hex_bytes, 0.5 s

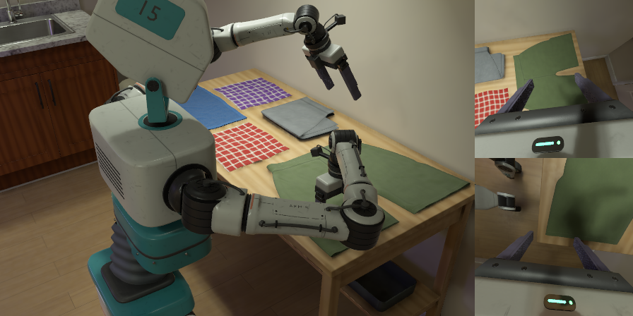R 252 869 1053, 0 100 0, 84 0 54, 106. L 297 589 1325, 48 86 18, 49 -10 -86, 108. Base. Camera 1771, -1 53 85, 100 2 0

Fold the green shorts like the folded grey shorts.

7F97FF84180080080041F5F952FA1B9407243E73B0800800800
